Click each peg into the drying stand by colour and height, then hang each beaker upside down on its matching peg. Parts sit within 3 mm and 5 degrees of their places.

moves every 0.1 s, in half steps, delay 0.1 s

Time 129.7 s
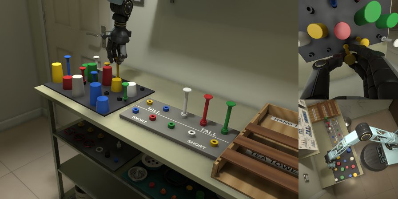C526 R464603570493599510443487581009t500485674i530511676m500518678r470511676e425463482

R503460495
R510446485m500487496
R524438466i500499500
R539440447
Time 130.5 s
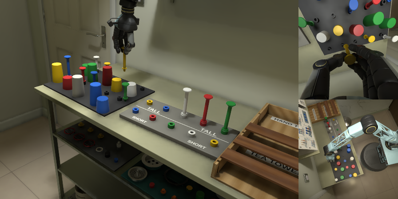C526 R477584551493599511443487581009t500486674i530509675m500518678r470509675e425452465

R564496408500502500500t500506498i500501501
R562502407
R560510408498502499500m500488497
R558516407t500505498m500490497r500501500
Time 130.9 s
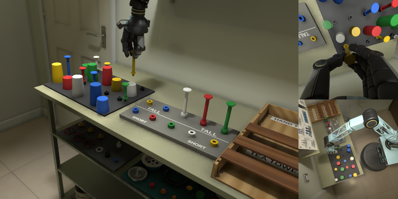C526 R490584532493599511444487582009t500485674i530510676m500518679r470509676e428451455

R555522407t500504499i500501500
R554524406500502500500t500503499m500491497r500502500
R550526408i500502500
R545528415t500503499
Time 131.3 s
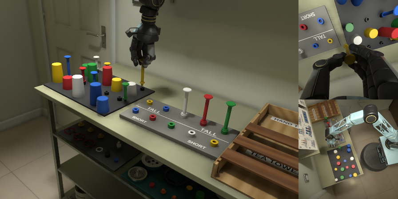C526 R501589513493599511445487583010t500484675i530511676m500518679r470511676e433453445

R537528428m500490496
R530524443t500505498i500499500m500489496
R519516463t500506498r500499500
R511510476t500507498
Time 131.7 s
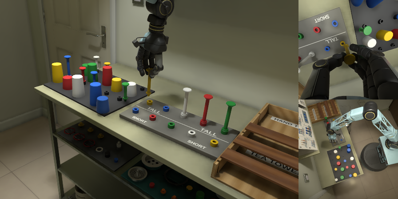C526 R507594501493599511445487583009t500484675i530511676m500517678r470511676e437455440

R504506491m500489496
Rt500506498
R500500500500502500500t500505498m500490497
Ri500501500m500491497r500501500
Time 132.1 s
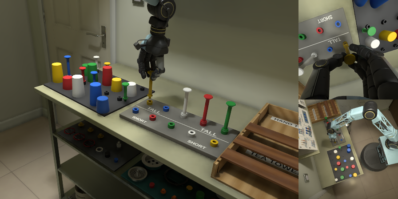C526 R508595499493599511445487583009t500484675i530511676m500517678r470510676e438456438

Rt500504499
Rt500503499
Rm500490496
hold
Rt500504499m500490497
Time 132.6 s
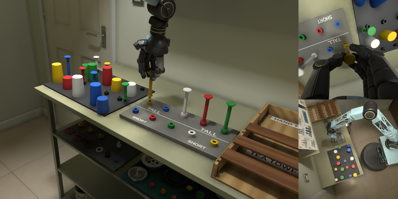C526 R508595499493599511446487583010t500484675i530512676m500517678r470511676e438456438

Rt500505498
Rt500506498i500499500m500489496r500499500
R499504497m500489496
R500510496503500499500
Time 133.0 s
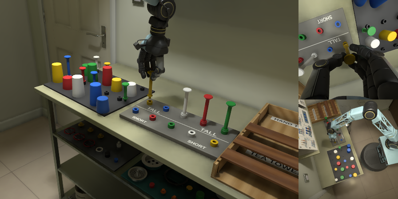C526 R508595499493599511446487583009t500484675i530511676m500517678r470511676e438456438

R500514496t500505498
R501514498t500504499m500491497
R500512500i500501500r500501500
R500508500m500490497
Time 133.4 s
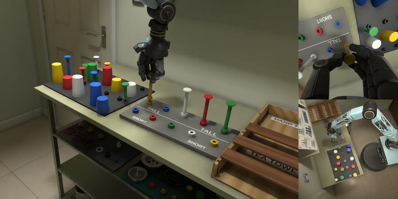C526 R508598498493599512446486583010t500484675i530511676m500517678r470510676e439457437

Rt500504499
R500500500r500501501
hold
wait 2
R501502498502500501500t500508497i500498500m500488496r500497499
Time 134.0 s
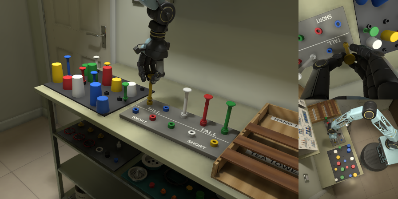C526 R508598498493599512446486583010t500483675i530512676m500517679r470512677e439457437

R502506497503500502500t500514494i500495498m500485494r500494497
R503510495503500502500t500515494i500495498m500484494r500494497
R502514497i500496498m500483493
R501516498502500501500m500482493
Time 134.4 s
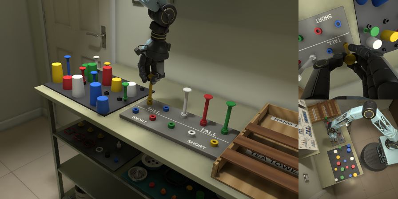C526 R508599498492599514446484583008t500486674i530507675m500518679r470507674e440458436

R498520499m500481493r500499500
R498518499i500499500
R498516499
hold
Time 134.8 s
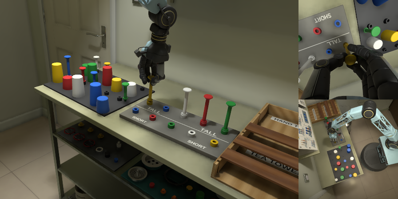C526 R508601498492599515446483582007t500487674i530506674m500518678r470505674e441459435

hold
Rt500510496m500480493
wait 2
R498518499t500511496i500499500r500499500
R498522499t500512496m500479493
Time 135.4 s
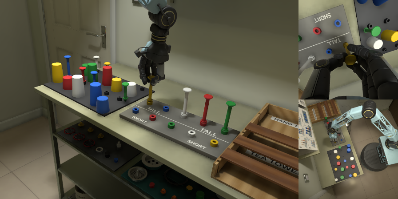C526 R509601498492599515446483582007t500487674i530505674m500518678r470505674e441460435

R498524499t500516493m500484496
R497526498r500499500
hold
Ri500499500m500480494r500499500
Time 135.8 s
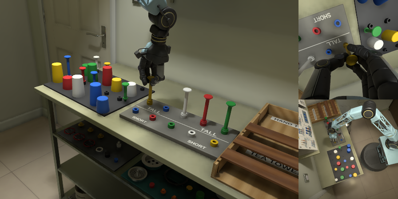C526 R509602498492599515446483582006t500491672i530505674m500521679r470504674e442460435

hold
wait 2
R498508499t500506498m500490498
R498502499t500499500m500499500
R498502499i500501500m500501500r500501500
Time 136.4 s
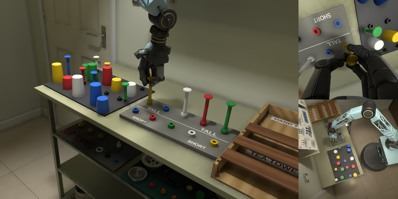C526 R509602497492599515446483582008t500490673i530504674m500522680r470504674e442460435

Ri500502500
Rt500499499r500502500
Rt500499500i500502500m500500499r500502500
Rt500494501i500506501m500504500r500506501
R500500500t500487502i500514502m500507498r500514502
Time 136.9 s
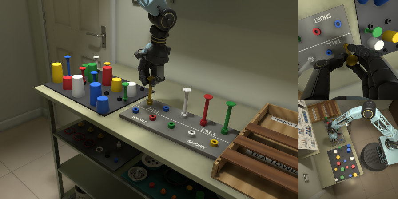C526 R508602497492599514446483582012t500488673i530507674m500524679r470506674e442460435

Rt500482503i500517503m500507499r500518503
Rt500487502i500514502m500503499r500515502
Ri500509502m500499500r500509502
Rt500497501m500497500
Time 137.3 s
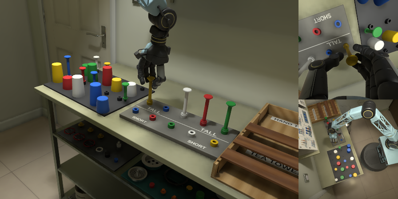C526 R508602497492599514446483582033t500473675i530523677m500530678r470523677e442460435

R500498500t500497501i500504501m500499500r500504501
R500490500t500494500i500506500m500504499r500507500
R500476500t500494500i500506500m500504500
R500456500
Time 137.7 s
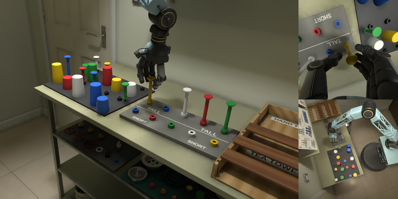C526 R508601497492599514446483582037t500469676i530529678m500530678r470529678e441460435

R496440502
R484434511
R464440522
R442450539
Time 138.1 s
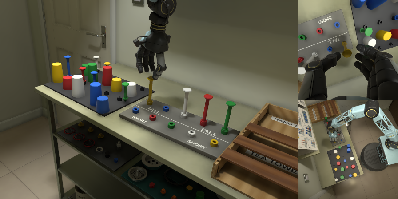C526 R505588499492599515446483583043t500466676i530532678m500532678r470532678e434452435

R420458550
R408470557497498501500
R403480561
R405492562
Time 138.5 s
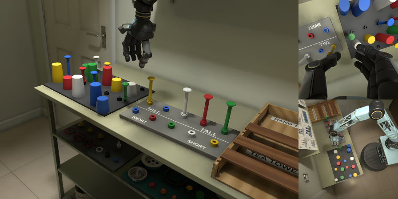C526 R490581509492599514445484582043t500466676i530532678m500532678r470532678e426445438

R403498561
R403506561
R402510563
R403518561
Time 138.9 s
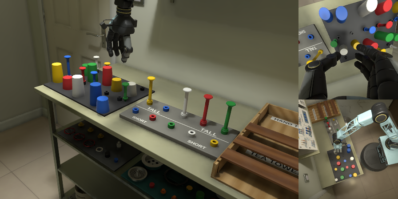C526 R467582523492599513445485582043t500466676i530532678m500532678r470532678e416438447

R403520561498498499500
R403522561
R403520561
R404518560
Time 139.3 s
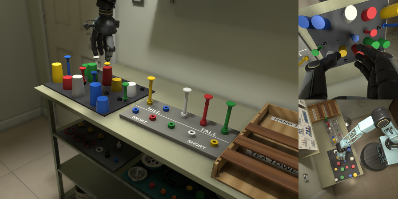C526 R447586536493599512445486582043t500466676i530532678m500532678r470532678e410437456

R404514560499500502500
R403512561
R402514563
R402512560500500500500
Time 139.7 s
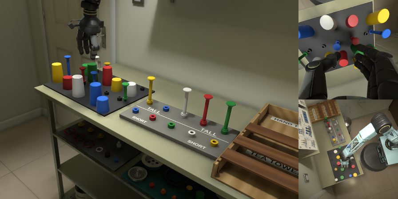C526 R427589549492599511445486582043t500466676i530532678m500532678r470532678e404437466

R403512561
R404512560498498499500
R411512557
R422510550
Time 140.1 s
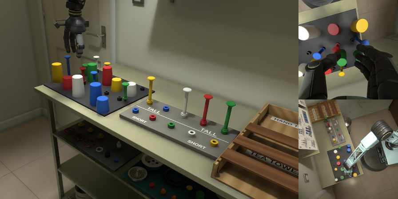C526 R408592561493599510444488582043t500466676i530532678m500532678r470532678e396438477

R437508538
R458506525
R474504514
R488502507
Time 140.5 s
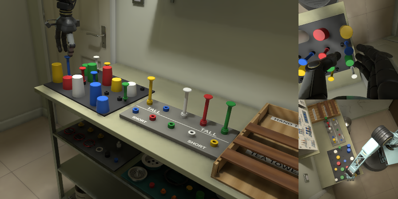C526 R398593567493599510444488582043t500466676i530532678m500532678r470532678e392439483

hold
hold
hold
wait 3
R498520499
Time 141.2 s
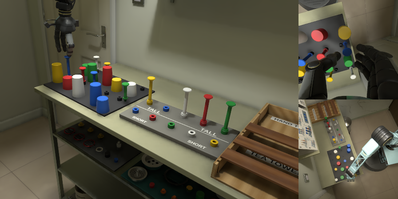C526 R397593567493599510444487582043t500466676i530532678m500532678r470532678e392439483

R498540499
R500548500
R500540500t500501500i500498500m500498500r500499500
R499526497t500505500i500495500m500494500r500495500
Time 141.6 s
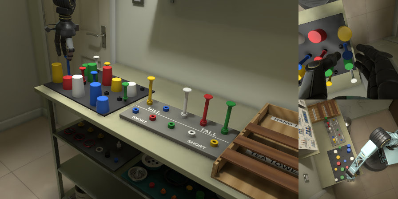C526 R397601568493599510444488582043t500466676i530532678m500532678r470532678e394443488

R501516498t500508500i500492500m500491500r500492500
Rt500511500i500490500m500489500r500489500
R500502500t500512500i500489500m500489500r500489500
Rt500511500i500490500m500494500r500490500
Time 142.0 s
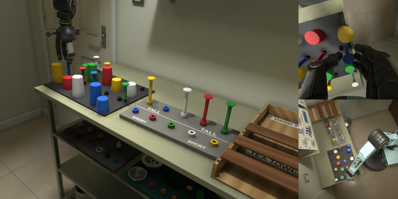C526 R397604567493599510444488582028t500472676i530525678m500524678r470525678e394444489

Rt500505500i500495500m500494500r500495500
Rt500500499i500500499m500498500r500500499
Rt500504498i500499499m500495498r500499499
Rt500510496i500496498m500492497r500496498
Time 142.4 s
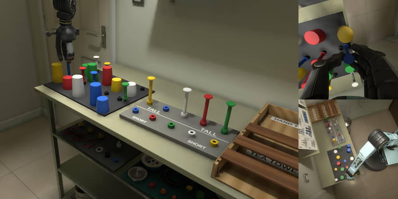C526 R397604567493599510444487582015t500480676i530516678m500518679r470517678e394444489

Rt500514495i500494498m500491496r500494498
R500498500t500512495
R500488500t500510496i500496499m500489496r500496499
R501476498
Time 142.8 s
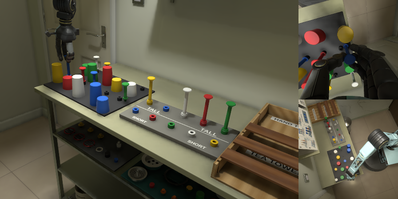C526 R397604567493599510444487582009t500485674i530512676m500518678r470512676e394444488

R506454494m500487496
R515434488i500499500
R534420477i500499500r500499500
R550416463
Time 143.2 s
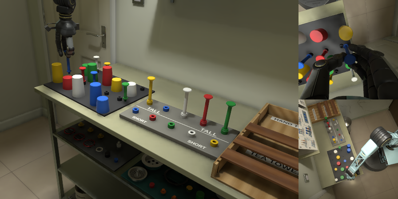C526 R399593566493599510444487582009t500485674i530510675m500518678r470510675e392438480

R568422451
R575432443t500509497
R582448439m500487496
R585460436
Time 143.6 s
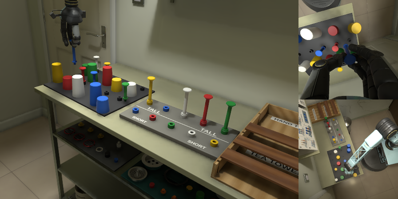C526 R413578556493599511444487582009t500485674i530509675m500518678r470509675e393431465

R588474431i500499500m500486496
R588486426
R588498426t500508497
R588506426
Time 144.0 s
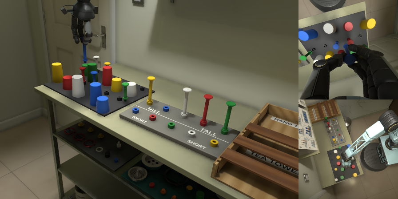C526 R429573543493599511444487582009t500485674i530508675m500518678r470509675e395429457

R588510426t500507498i500501501m500487496
R588512426500498500500
R587512425t500506498r500501501
R587510425m500488496
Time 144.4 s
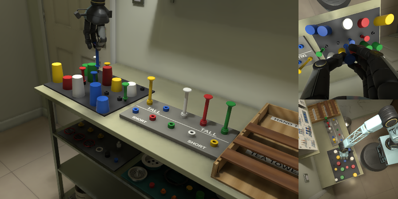C526 R447575528492599511444487582009t500485675i530509676m500518679r470509675e402430449

R587508425t500505498i500501500m500490497
R587506425t500504499r500501501
R588504426t500503499i500502500
R590506427498500499500
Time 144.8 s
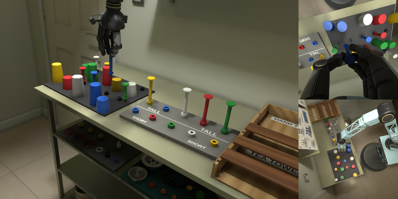C526 R465577512492599511443486581010t500484675i530510676m500518679r470510676e409433442

R592510431t500503499i500501501m500491497r500501500
R593514434m500490497
R594522439
R595528445
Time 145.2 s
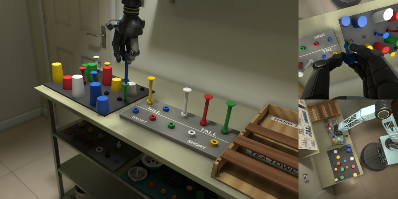C526 R486579496492599511443487581010t500483675i530511677m500517679r470511677e420439434

R598538456
R600542463
R600542474
R596540484499498497500
